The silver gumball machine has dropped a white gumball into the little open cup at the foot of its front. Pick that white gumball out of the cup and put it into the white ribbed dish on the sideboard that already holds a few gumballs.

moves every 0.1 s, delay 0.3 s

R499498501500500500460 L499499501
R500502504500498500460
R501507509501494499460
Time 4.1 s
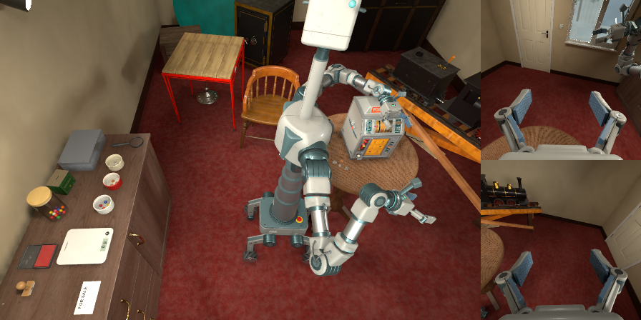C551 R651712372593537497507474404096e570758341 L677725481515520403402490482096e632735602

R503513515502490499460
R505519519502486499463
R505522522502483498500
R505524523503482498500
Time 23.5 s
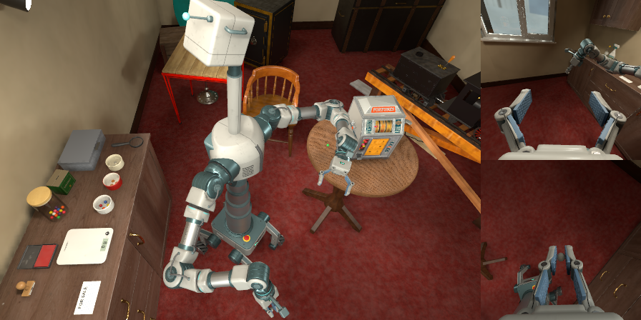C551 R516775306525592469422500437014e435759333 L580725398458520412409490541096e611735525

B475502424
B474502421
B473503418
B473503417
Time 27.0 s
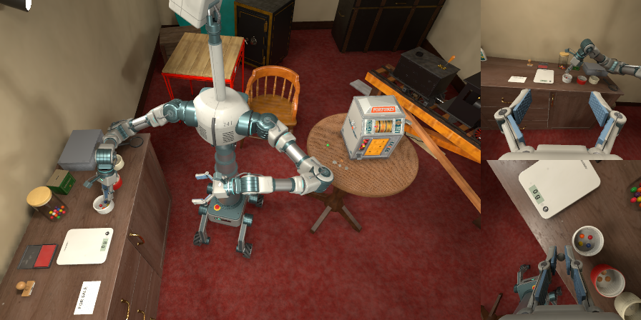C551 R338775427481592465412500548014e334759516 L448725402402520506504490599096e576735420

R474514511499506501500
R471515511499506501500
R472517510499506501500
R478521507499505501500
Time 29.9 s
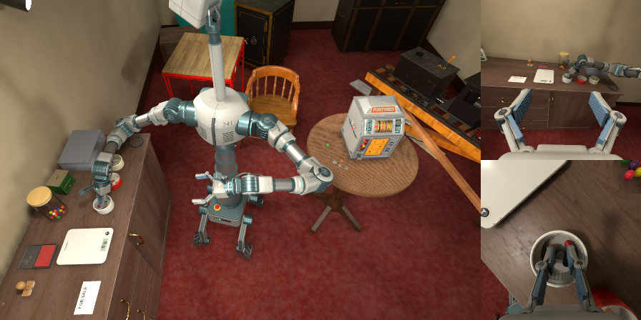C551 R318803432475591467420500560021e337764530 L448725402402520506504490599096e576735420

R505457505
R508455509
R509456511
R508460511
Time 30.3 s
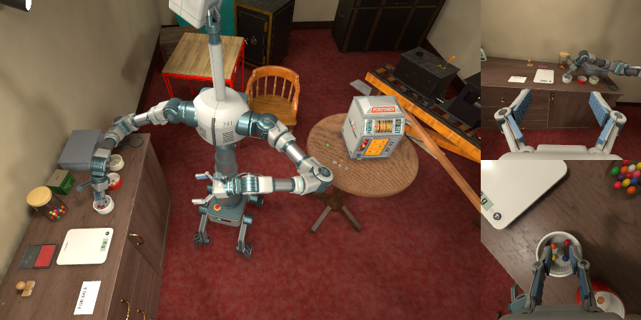C551 R319793433475591467420500560039e335760529 L448725402402520506504490599096e576735420

R507466509
R506473507
R505481505
R503491503
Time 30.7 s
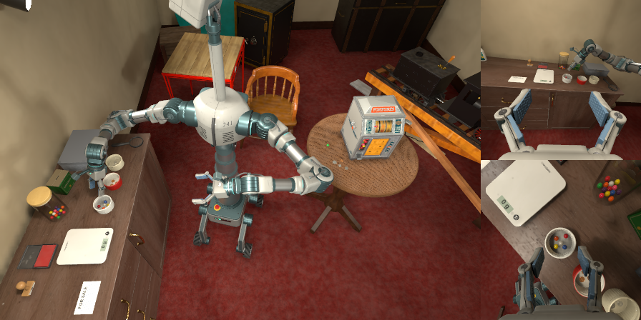C551 R322774437474591467420500561060e332751530 L448725402402520506504490599096e576735420

hold
hold
hold
hold
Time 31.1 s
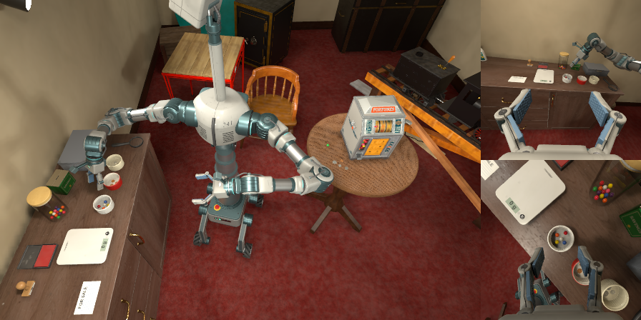C551 R323767439475591467420500561060e331748530 L448725402402520506504490599096e576735420

hold
hold
hold
hold
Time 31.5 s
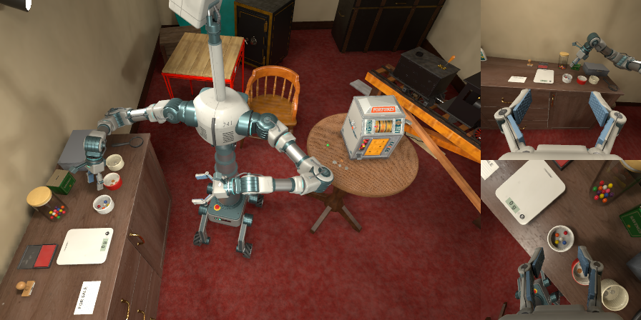C551 R323767439475591467420500561060e331748530 L448725402402520506504490599096e576735420

hold
hold
hold
hold
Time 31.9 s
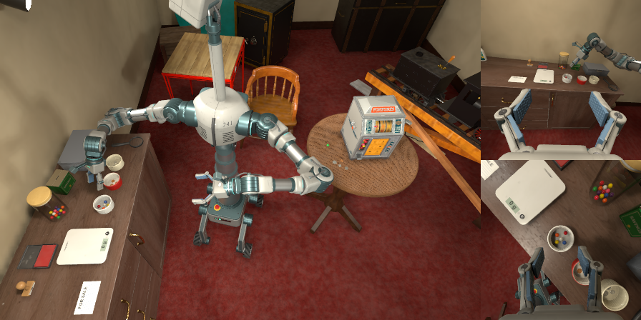C551 R323767439475591467420500561060e331748530 L448725402402520506504490599096e576735420

done
